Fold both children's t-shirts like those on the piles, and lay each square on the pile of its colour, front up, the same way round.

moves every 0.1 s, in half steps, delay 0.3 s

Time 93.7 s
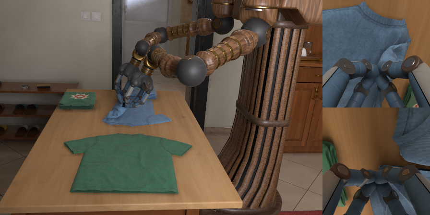C519 R454625692458591496567528431004t500487674i509498672m502510674r490497673e510555794 L472621627458591496454475415005t500514675i506502671m501489674r492499673e534556530

R499504494499500510500 L509508495500500504500
R497506494499500510500 L509510495500500504500
R497508492499500510500 L509512495
R499508492499500512500 L510512497500500504500
R499508494499500512500 L508512497
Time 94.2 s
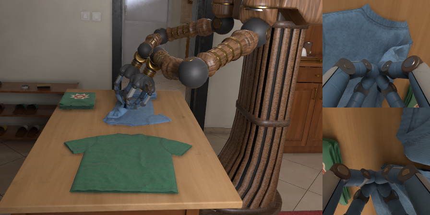C519 R452626691450587496564533431004t500487674i509498672m502510674r490497673e510557794 L473623626456589495455473415005t500514675i506502671m501489674r492499673e536557529

R498508496501500512500 L506512497502500504500
R499508494501498512500 L506512497502500504500
R501508492499498510500 L506512497500500504500
R501508494499500510500i481502487 L504512498
R500508496 L504512498500500502500
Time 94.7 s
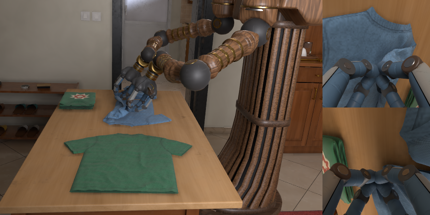C519 R451628689442581495561540431004t500487674i509498672m502510674r490497673e511561793 L475626625452588496456472415005t500514675i506502671m501489674r492499673e538559528

R500508498500500504500 L504512498
R500508498 L504510498
R500506496 L502510498
hold
hold
